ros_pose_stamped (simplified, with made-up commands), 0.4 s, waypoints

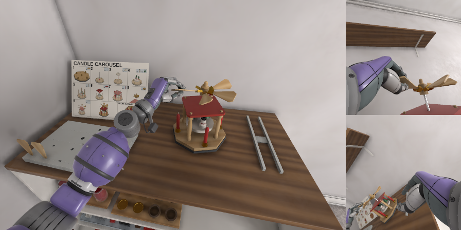R 437 -456 1020, 32 93 -18, 95 -33 1, 15, tips 15 26 125, 15 68 126, 7 43 74, -10 41 66. L 679 65 1058, 69 -66 -30, -43 -3 -90, 0, tips 15 -38 124, 24 -54 125, 6 -52 126, -10 -42 57. Base. Head 9 36. Camera 177 13 1314, 80 12 -59, 15 -99 0
right_pose: {position: {x: 0.4368, y: -0.4558, z: 1.0197}, orientation: {x: -0.624, y: -0.448, z: -0.523, w: 0.370}}
right_gripper: {position: 0.0151}
right_thumb: {thumb_x: 0.0150, thumb_y: 0.0257, thumb_z: 0.1247}
right_index: {index_x: 0.0152, index_y: 0.0682, index_z: 0.1258}
right_middle: {middle_x: 0.0066, middle_y: 0.0434, middle_z: 0.0738}
right_ring: {ring_x: -0.0101, ring_y: 0.0406, ring_z: 0.0657}
left_pose: {position: {x: 0.6786, y: 0.0646, z: 1.0579}, orientation: {x: -0.431, y: 0.682, z: -0.574, w: 0.140}}
left_gripper: {position: 0.0002}
left_thumb: {thumb_x: 0.0149, thumb_y: -0.0379, thumb_z: 0.1242}
left_index: {index_x: 0.0239, index_y: -0.0539, index_z: 0.1250}
left_middle: {middle_x: 0.0065, middle_y: -0.0521, middle_z: 0.1256}
left_ring: {ring_x: -0.0097, ring_y: -0.0420, ring_z: 0.0574}
base: {forward: 0.0000, left: 0.0000, turn_left: 0.000}
head: {pan: 0.155, tilt: 0.633}

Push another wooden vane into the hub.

right_pose: {position: {x: 0.4366, y: -0.4558, z: 1.0197}, orientation: {x: -0.624, y: -0.448, z: -0.523, w: 0.370}}
right_gripper: {position: 0.0150}
right_thumb: {thumb_x: 0.0150, thumb_y: 0.0252, thumb_z: 0.1247}
right_index: {index_x: 0.0150, index_y: 0.0680, index_z: 0.1258}
right_middle: {middle_x: 0.0065, middle_y: 0.0435, middle_z: 0.0736}
right_ring: {ring_x: -0.0100, ring_y: 0.0406, ring_z: 0.0652}
left_pose: {position: {x: 0.6816, y: 0.0595, z: 1.0563}, orientation: {x: -0.431, y: 0.682, z: -0.574, w: 0.141}}
left_gripper: {position: 0.0000}
left_thumb: {thumb_x: 0.0157, thumb_y: -0.0459, thumb_z: 0.1221}
left_index: {index_x: 0.0227, index_y: -0.0515, index_z: 0.1243}
left_middle: {middle_x: 0.0055, middle_y: -0.0480, middle_z: 0.1235}
left_ring: {ring_x: -0.0097, ring_y: -0.0412, ring_z: 0.0581}
